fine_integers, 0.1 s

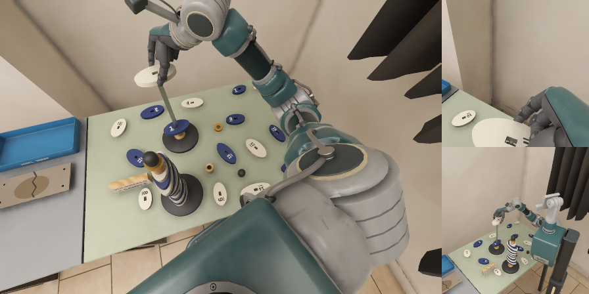R 509 -115 333, 6 48 -88, 99 -13 0, 35, tips 14 13 124, 15 80 125, 7 45 63, -10 43 56, -22 42 51. Base. Head -34 63. Camera 105 -39 654, 37 -25 -89, -57 -82 0
50946,-11545,33277,-20727,-18257,-5312,3450,1430,1270,12445,1452,7972,12530,667,4467,6264,-985,4310,5585,-2183,4195,5070,0,0,0,-6013,11006

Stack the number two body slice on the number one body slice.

51034,-11527,32720,-20728,-18256,-5323,1934,1522,3380,12146,1756,5880,12168,667,4418,6330,-1009,4256,5567,-2129,4156,5099,1,1,0,-6005,11005
